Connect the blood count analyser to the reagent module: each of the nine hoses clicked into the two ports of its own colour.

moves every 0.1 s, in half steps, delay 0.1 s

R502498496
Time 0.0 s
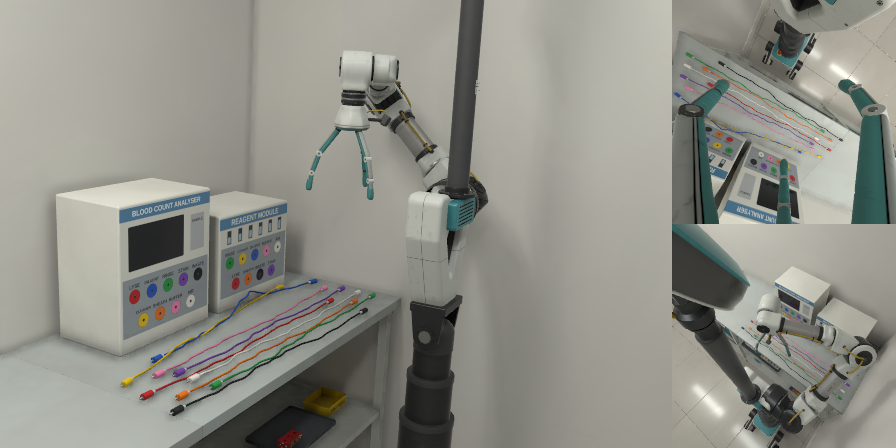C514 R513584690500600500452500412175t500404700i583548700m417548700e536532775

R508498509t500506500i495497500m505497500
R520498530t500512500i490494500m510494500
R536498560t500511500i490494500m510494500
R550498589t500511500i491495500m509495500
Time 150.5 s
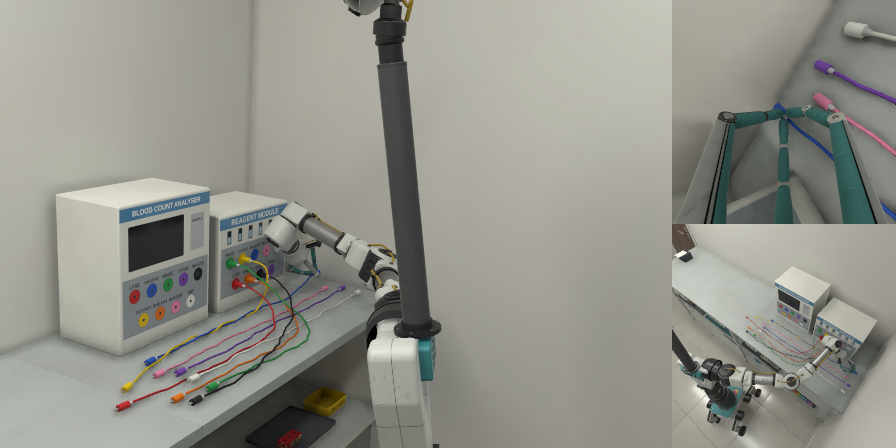C514 R493679820534561572473579445005t500492698i508504699m491504699e545641715

R500454435501452502500t500506498i491496496m509495496
R496452433501450502500i490495496m510495496
R493452432499450503500t500507498
R491452436499450503500
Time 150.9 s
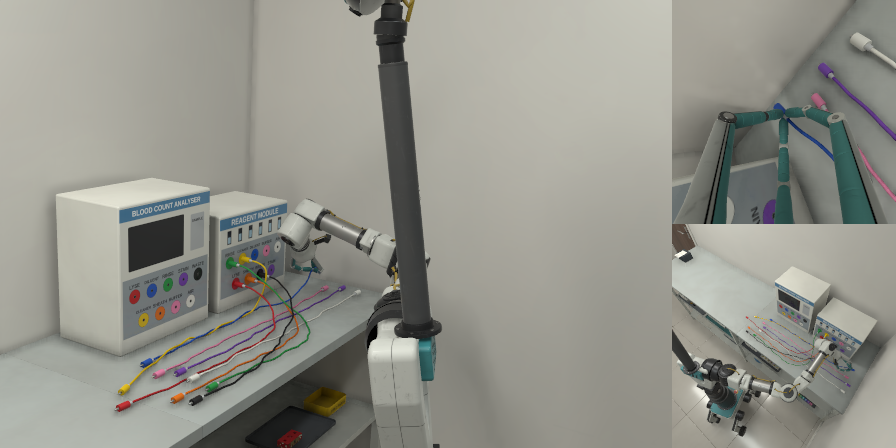C514 R491672811514560579488580441005t500492698i508504699m491504699e564635713

R490450439499448503500m511494496e587474475
R489450440501448502500i489494496e585482472
R489450440501448502500
R489452440501448502500
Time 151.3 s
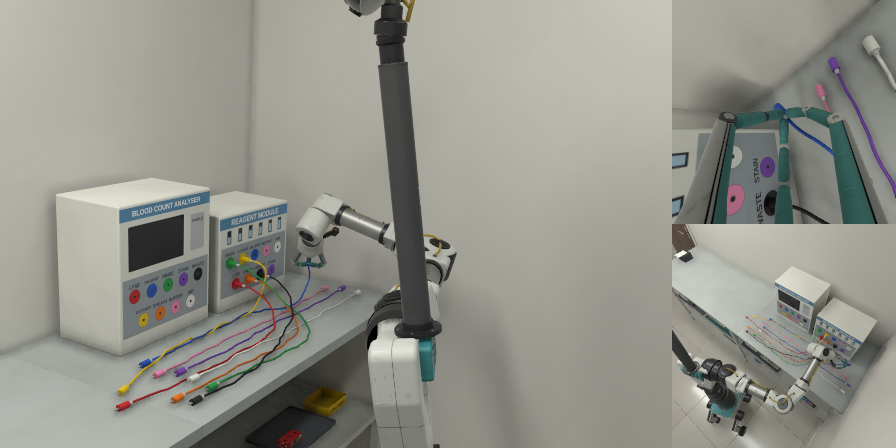C514 R487665802490560579504580440004t500493698i508504699m492504699e579631708

R488452443501448502500
R487454441501448502500
R484456441501448502500
R483460442501448502500
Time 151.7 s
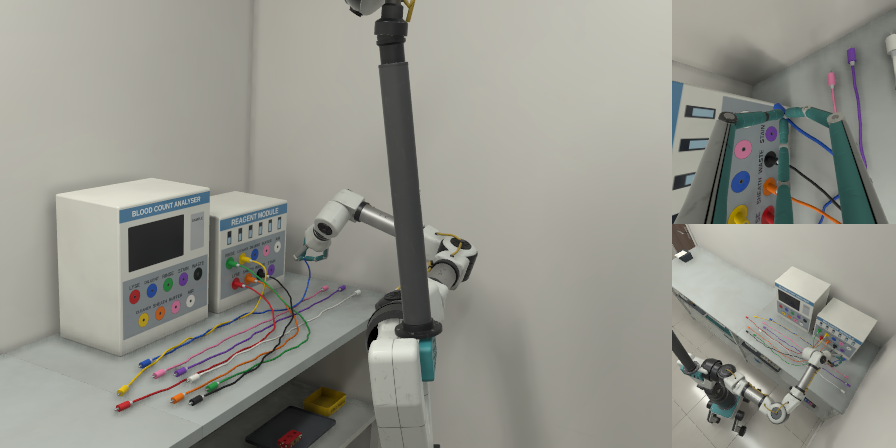C514 R484658792468559574521581444004t500493698i508504699m492504699e590629703

R480462441499450503500e542514479
R478466442501450504500
R473472441501448504500t500506498i491495496
R469480443502450503500t500498502i500500501m499501501
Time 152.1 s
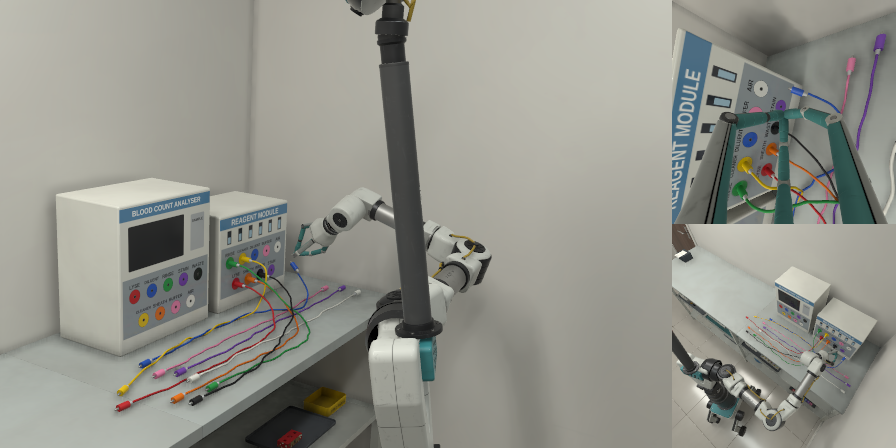C514 R479652782448559562534581452000t500495698i505503698m495503698e596631699

R475488459501462502500t500500502i498499501m502499501
R486492476t500502501m502499501
Rt500504500i496498500m504498500
Rt500504499i494497498m505497498
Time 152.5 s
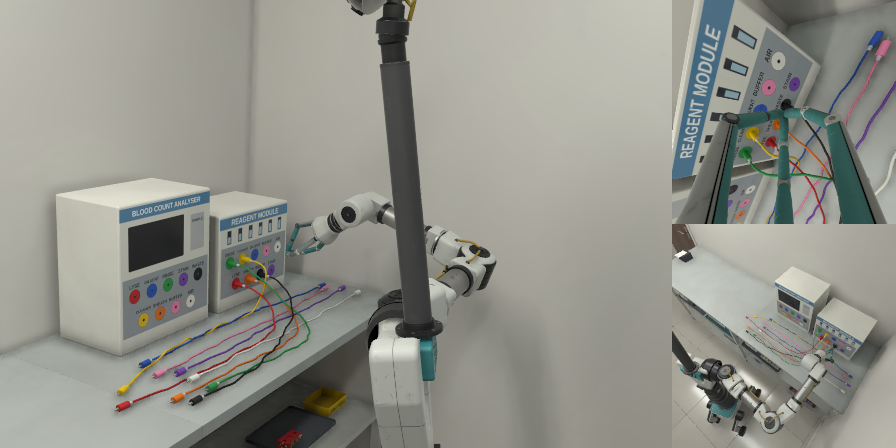C514 R474651776436558551542582460000t500494700i506503700m494503700e597633699

Rt500505498i492496497m507496497
Rt500506498i492495497
R503492501500506500500t500502499i496497498m503498498
R505488504500514500500t500491500i506503499m494503499
R508492512499526498500t500482500i515508499m486508500
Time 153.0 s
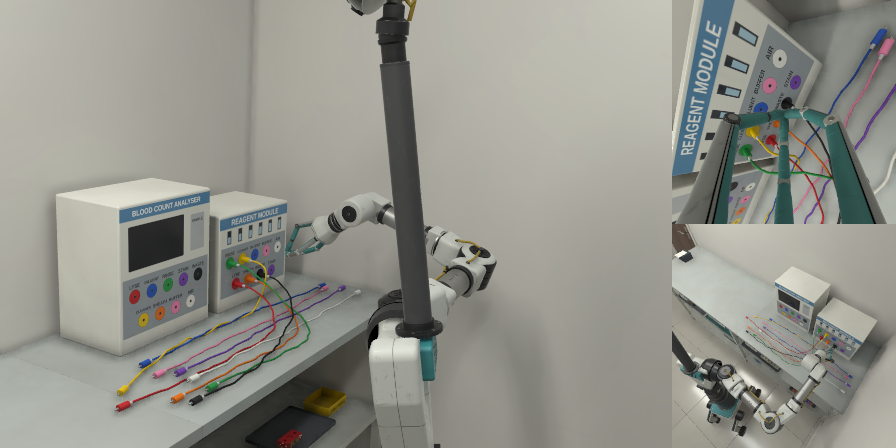C514 R474650776436558551542582460000t500494700i505503700m494503700e597632699

R510504522499536498500t500482500i516509500m484509501
R513514530499544498500m490506500
R513522534499548498500i504503500
R513526534499550498500m499501500
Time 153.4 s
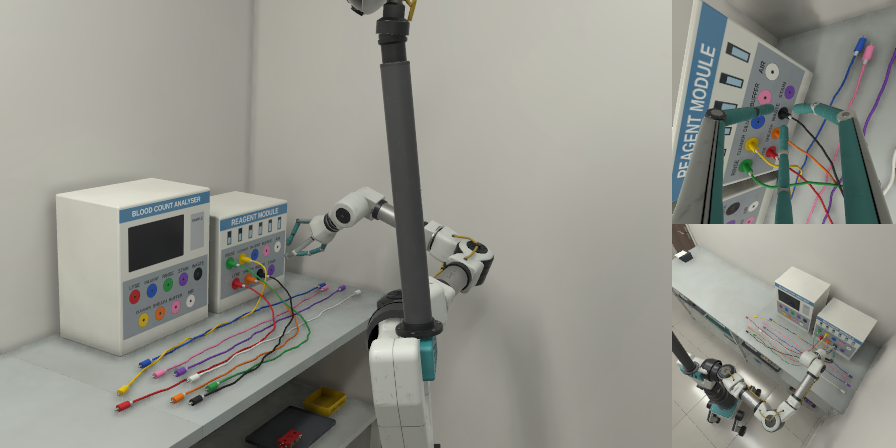C514 R476651780448559562534581452036t500475700i521512700m479512699e594629701

R514528536499550498500
R513530534499550498500
R513530534499550498500
R513532534501550497500e435518532
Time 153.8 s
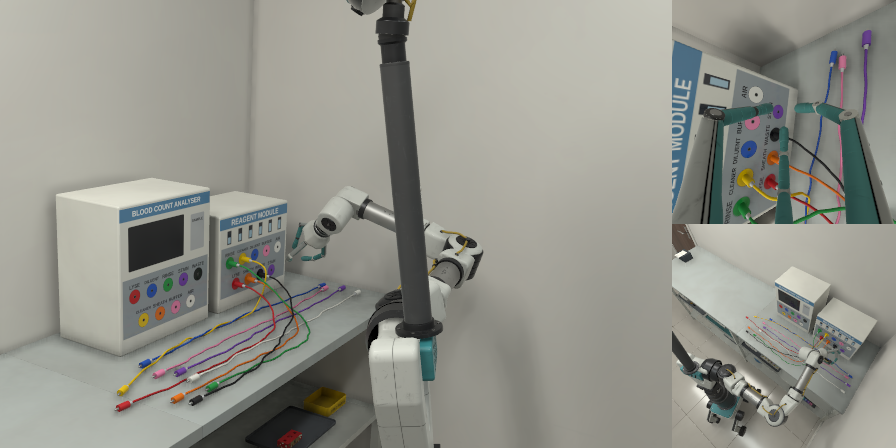C514 R480657787467560573520580443038t500475700i522513700m478513700e586628705

R513530534501550497500
R513532534501550497500
R512532535499550498500
R512534535499550498500
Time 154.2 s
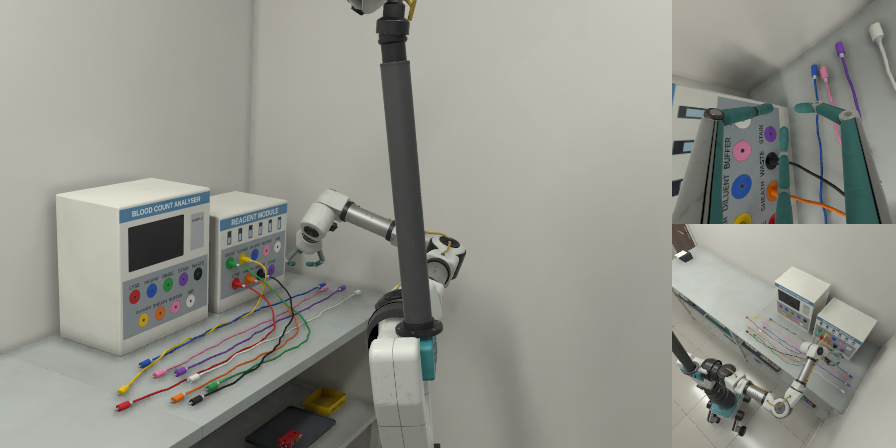C514 R483662793486560578507580440038t500475700i522513700m478513700e578630708

R512534535499550498500
R512534535499550498500
R513536534501550497500
R511536534501550497500
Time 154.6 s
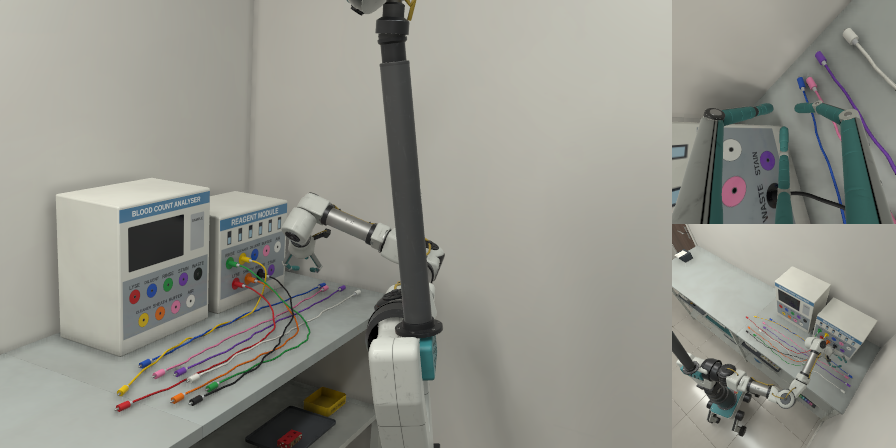C514 R486668800509561578490579439038t500475700i522513700m478513700e564634713

R512536533501550497500
R512538533499550498500
R512538533499550498500
R514538529499542498500
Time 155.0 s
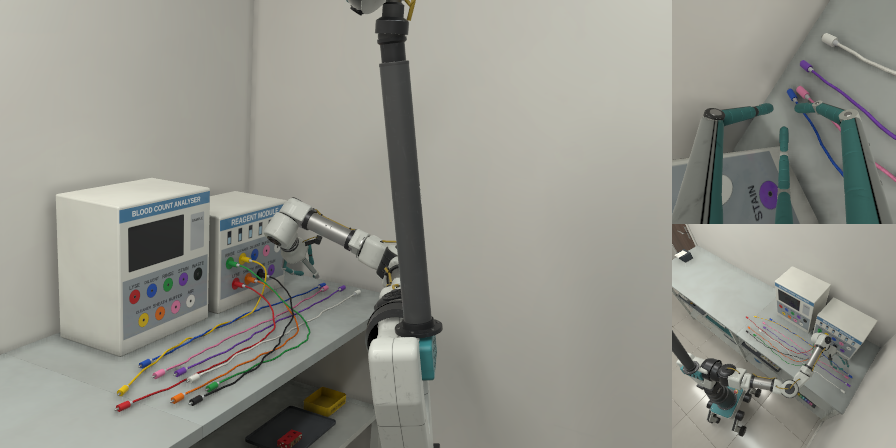C514 R490675806534562571473579444038t500475700i522513700m478513700e545641715

R514538524502532499500
R514530517502518499500
R512520511
R506510506
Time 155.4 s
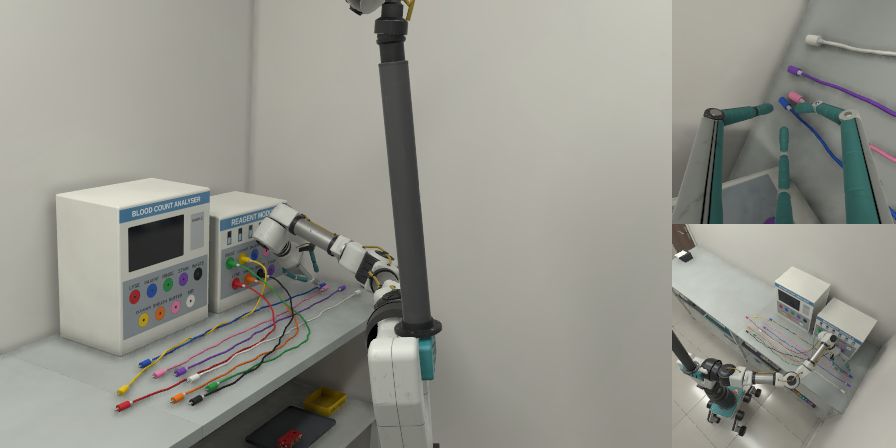C514 R492681810546562564464579450038t500475700i522513700m478513700e536644714

hold
hold
hold
hold
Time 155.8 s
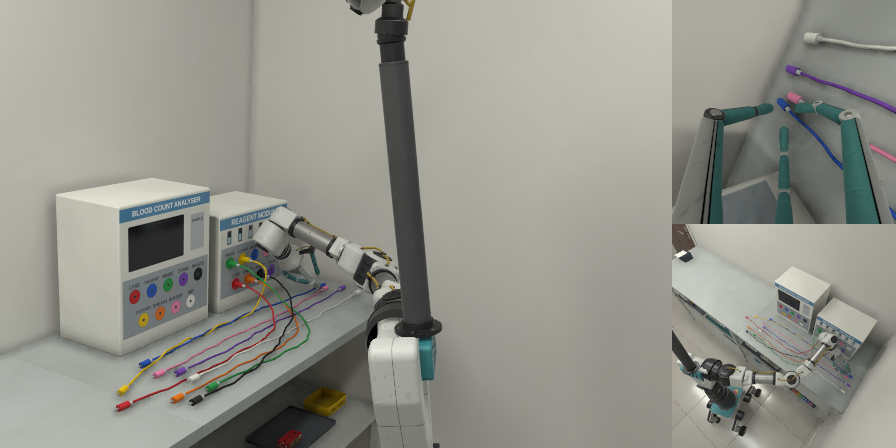C514 R493683811546561564464579450038t500475700i522513700m478513700e536644714

R503496498
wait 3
R511496505t500501500i499499500m501499500
R518494517500498500500t500507500i494496500m506496500
R531496532t500512500i490494500m511494500
R538498542501496502500t500508500i494497500m506497500
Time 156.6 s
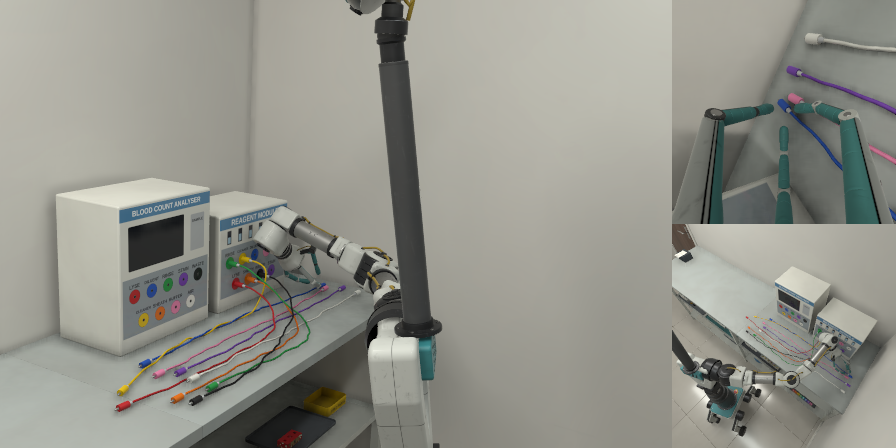C514 R494683812546562564464579450028t500480700i518510700m482510700e537644714

R534504537501496502500t500505499i493496498m507496498
R525506527t500502500i498499500m502499500
R516508513t500502500i498499500m502499500
R508508504500498500500t500505498i494497498m506496498
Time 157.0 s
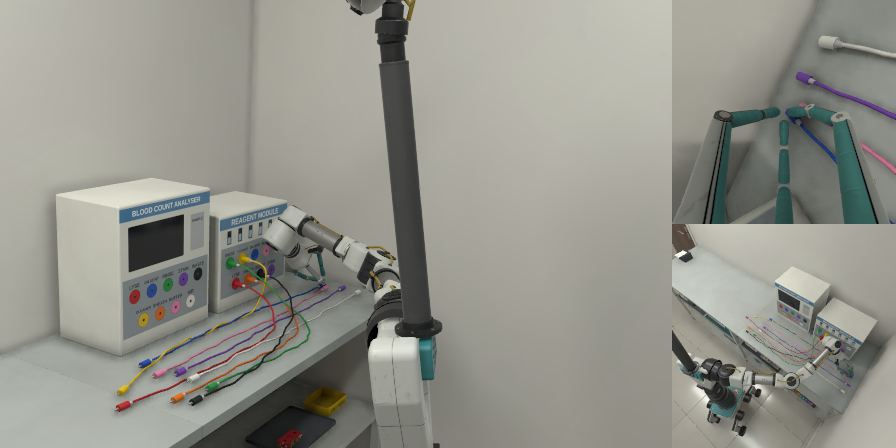C514 R499683818545562565465579449013t500487699i511506699m489506699e538643714

R504506499t500501500i499500500m501500500
R503504498t500503499i496498499m504498499
R502504496t500499501i502501501m498501501
R502506496t500501500i498498500m503498500
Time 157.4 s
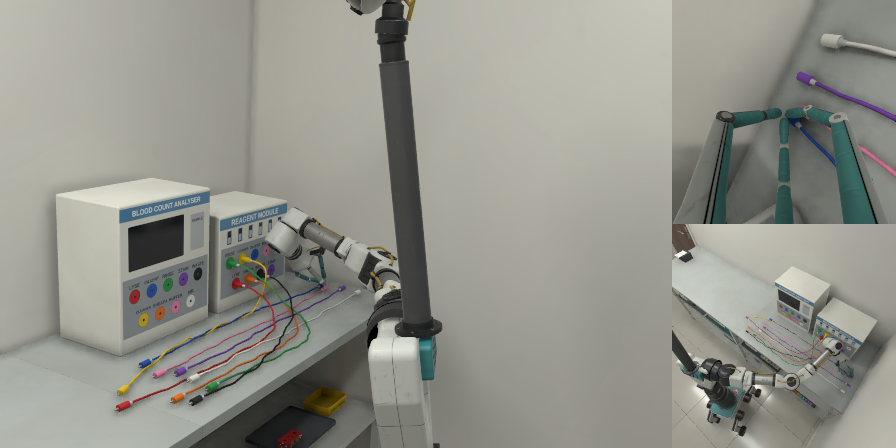C514 R500685819544562565465579449005t500490698i507505698m493504698e539644714

R502508496t500498501i502501501m497501501
R502506496i502501501
R500504500500498500500m497502501
R497502502500496500500m499502501
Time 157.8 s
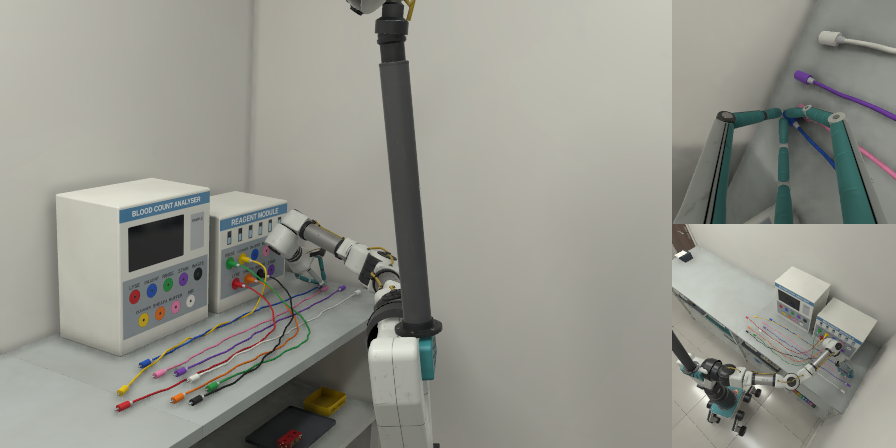C514 R500687819544562565465579449008t500489699i508504699m490504699e539644714

R493500507500492500500i502503501
R488500511500488500500
R484498516501484502500i501504501
R482498517501482502500i500504501
